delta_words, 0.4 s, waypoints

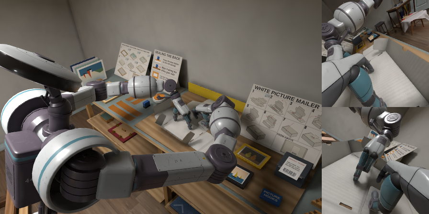R 166 903 1120, -13 98 16, -59 -21 78, 18, tips 26 33 133, 25 87 135, 8 54 93. L 59 909 1121, 2 100 0, -66 1 75, 73, tips 22 8 152, 20 -118 154, 9 -54 91. Base. Camera 938, -5 57 82, 100 9 0

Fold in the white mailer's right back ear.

R right 7 up 5 near 3 tipaway 0 open 3t499496501i500500500m500500501 L left 1 down 27 away 1 tipnear 2 tipright 1 close 15t499493501i501501501m500500499
